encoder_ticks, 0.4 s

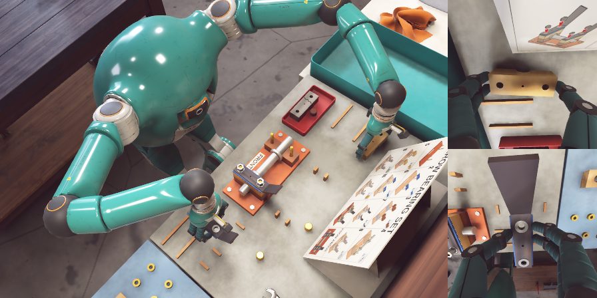R joints 129 90 -81 113 -69 96 -35, 453 -277 139, 0 -1 -100, -4 -100 1, 30, tips 0 -24 145, 12 23 146, -12 23 146. L joints 125 60 -98 71 -71 81 -63, 629 240 27, -1 0 -100, -13 -99 0, 104, tips 0 62 146, 12 -59 147, -12 -60 147. Torso joints 366. Base. Camera 816 -483 1209, -39 32 -86, 76 64 -11
3519,3067,1128,3334,1267,3138,1648,30,0,-24,145,12,23,146,-12,23,146,3466,2735,934,2852,1239,2968,1326,104,0,62,146,12,-59,147,-12,-60,147,366,0,0,2048

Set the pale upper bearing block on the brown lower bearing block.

3520,3067,1128,3334,1268,3139,1648,15,0,-2,137,12,3,139,-12,4,139,3467,2735,935,2852,1240,2969,1326,84,0,41,146,12,-43,147,-12,-44,148,366,0,0,2048
